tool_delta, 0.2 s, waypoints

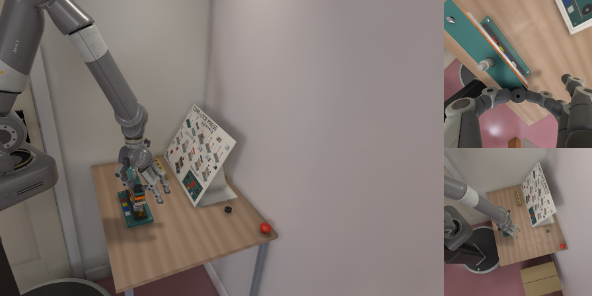R -242 622 838, 3 100 -1, 97 -4 -25, 23, tips 0 -24 157, 30 94 176, 0 22 159, -30 95 176. Base. Camera 1543, 4 46 89, 100 -9 0

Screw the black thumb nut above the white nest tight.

R499500500500500500504t500497500i500500500m500503500r500501500 B500500500
